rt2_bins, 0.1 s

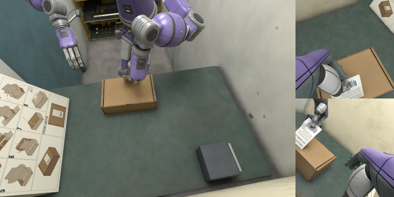R 523 -52 1037, 19 15 -97, 76 61 24, 96, tips 16 -11 123, 21 104 125, 4 104 125, -13 105 121. L 543 205 1033, -30 -48 -82, -79 -36 50, 0, tips 15 -42 124, 20 -51 125, 4 -52 123, -12 -49 122. Base. Camera 940 425 1557, -50 -18 -85, -30 95 -3

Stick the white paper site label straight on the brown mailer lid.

0 128 128 128 128 128 128 0 128 128 128 128 128 128 128 128 128 128 128 128 132 130 122 128 128 128 255 128 128 128 128 128 128 128 128 128 128 128 128 128 128 128
